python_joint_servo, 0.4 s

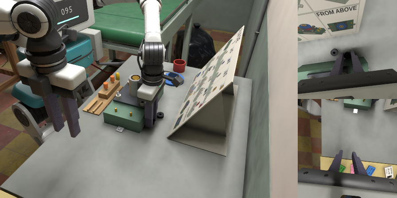R joints 133 51 -124 93 -65 91 114, 469 -321 188, 0 0 -100, 99 17 0, 35. L joints 105 -6 -124 61 -58 69 66, 523 -31 15, 0 0 -100, 18 -98 0, 27. Torso joints 328. Base. Camera 836 -555 577, -42 68 -61, 84 54 2
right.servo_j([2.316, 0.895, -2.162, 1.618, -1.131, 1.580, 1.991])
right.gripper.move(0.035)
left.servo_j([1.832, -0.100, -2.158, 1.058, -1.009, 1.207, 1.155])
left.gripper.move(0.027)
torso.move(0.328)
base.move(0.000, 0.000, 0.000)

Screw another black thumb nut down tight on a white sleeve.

right.servo_j([2.317, 0.896, -2.162, 1.619, -1.131, 1.580, 1.992])
left.servo_j([1.851, -0.095, -2.147, 1.064, -1.002, 1.223, 1.155])
left.gripper.move(0.000)
